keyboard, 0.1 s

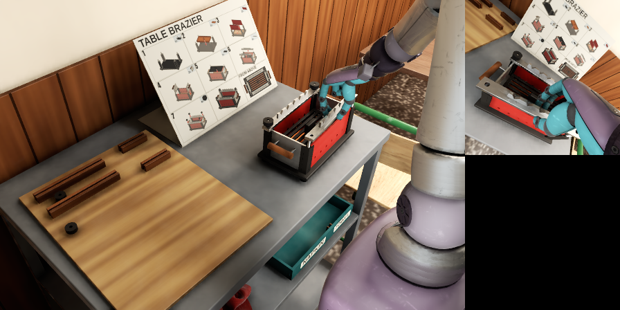R 244 596 852, -3 100 -4, -77 0 64, 17, tips 14 30 125, 24 61 126, 7 63 125, -10 42 56, -22 41 51. Base. Camera 738, 0 65 76, 100 0 0

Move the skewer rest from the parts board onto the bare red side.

> f3 s1 x15
